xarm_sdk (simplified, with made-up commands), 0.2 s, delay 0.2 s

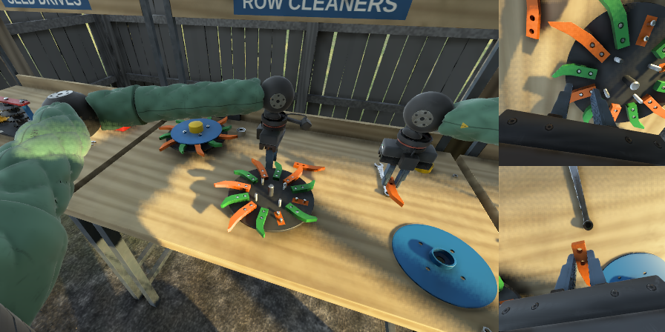R 707 -202 83, 0 -1 -100, 0 -100 1, 19. L 687 136 90, 0 0 -100, -100 4 0, 32. Base. Camera 145 26 514, 74 25 -63, 31 -95 0
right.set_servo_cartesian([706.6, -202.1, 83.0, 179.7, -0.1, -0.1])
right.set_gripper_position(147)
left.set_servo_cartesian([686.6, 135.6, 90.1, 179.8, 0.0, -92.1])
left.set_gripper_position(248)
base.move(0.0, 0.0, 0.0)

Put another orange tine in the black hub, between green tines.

right.set_servo_cartesian([645.9, -115.6, 85.0, 179.8, -0.1, 9.3])
right.set_gripper_position(2)
left.set_servo_cartesian([763.9, 75.0, 90.2, 180.3, 0.0, -93.5])
base.move(0.0, -0.1, 0.0)
